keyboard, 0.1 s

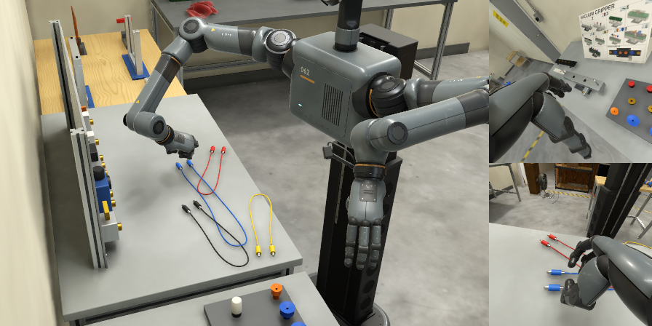R -196 992 1597, -15 87 46, 98 9 16, 11, tips 17 27 107, 26 65 109, 6 44 75, -13 40 67. L 241 771 897, 0 100 0, 13 0 99, 96, tips 17 13 122, 29 -106 123, 6 -107 125, -18 -107 121. Base. Camera 1075, 1 54 84, 100 -2 0

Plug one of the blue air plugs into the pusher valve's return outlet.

R> d3 f13 x1
